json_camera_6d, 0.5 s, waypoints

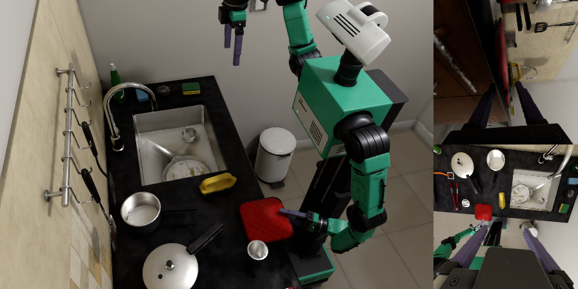R 43 -267 956, -3 66 75, -25 -73 63, 80. L 260 281 1322, -96 -21 17, 1 -67 -75, 45. Camera 2015, 3 -66 -75
{"right": {"position": [0.043, -0.267, 0.956], "rotation": [-0.967, 0.171, -0.190, -0.254, -0.732, 0.633], "gripper": 0.080}, "left": {"position": [0.260, 0.281, 1.322], "rotation": [-0.276, 0.715, -0.642, 0.012, -0.666, -0.746], "gripper": 0.045}}

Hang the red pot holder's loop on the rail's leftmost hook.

{"right": {"position": [0.044, -0.267, 0.955], "rotation": [-0.967, 0.170, -0.191, -0.254, -0.731, 0.633], "gripper": 0.080}, "left": {"position": [0.250, 0.283, 1.321], "rotation": [-0.273, 0.716, -0.643, 0.028, -0.662, -0.749], "gripper": 0.005}}
